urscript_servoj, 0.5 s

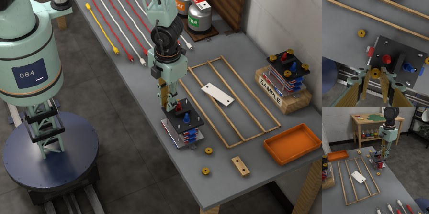R joints -40 43 122 0 14 -62, 523 408 142, 0 0 -100, 98 21 0, 24. Torso joints 233. Base. Camera 1538 -120 1428, -59 29 -75, 45 89 -1
servoj([-0.6913, 0.7526, 2.1366, -0.0007, 0.2488, -1.0904])
rq_move(220)
set_torso([0.233])
set_base([0.000, 0.000, 0.0000])

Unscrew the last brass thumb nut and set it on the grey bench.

servoj([-0.6356, 0.7281, 2.0171, 0.0041, 0.3978, -0.7301])
rq_move(233)
set_base([0.000, 0.000, 0.0001])
